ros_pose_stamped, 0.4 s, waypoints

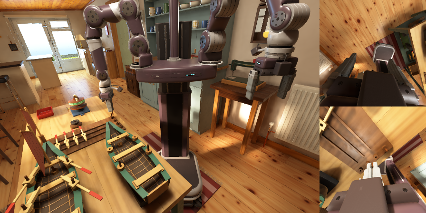R 86 -412 106, 0 0 -100, -99 -11 0, 6. L 403 287 310, 0 0 -100, 0 -100 0, 94. Base. Camera 872 -42 519, -89 -7 -46, -4 100 -6
right_pose: {position: {x: 0.0863, y: -0.4116, z: 0.1064}, orientation: {x: 0.745, y: -0.667, z: 0.001, w: 0.000}}
right_gripper: {position: 0.0059}
left_pose: {position: {x: 0.4033, y: 0.2870, z: 0.3099}, orientation: {x: -1.000, y: 0.000, z: 0.000, w: 0.000}}
left_gripper: {position: 0.0940}
base: {forward: 0.0000, left: 0.0000, turn_left: 0.000}

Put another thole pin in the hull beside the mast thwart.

right_pose: {position: {x: 0.1717, y: -0.3821, z: 0.1756}, orientation: {x: 0.864, y: -0.503, z: -0.002, w: -0.002}}
right_gripper: {position: 0.0067}
left_pose: {position: {x: 0.4039, y: 0.2875, z: 0.3096}, orientation: {x: -1.000, y: 0.000, z: 0.000, w: 0.000}}
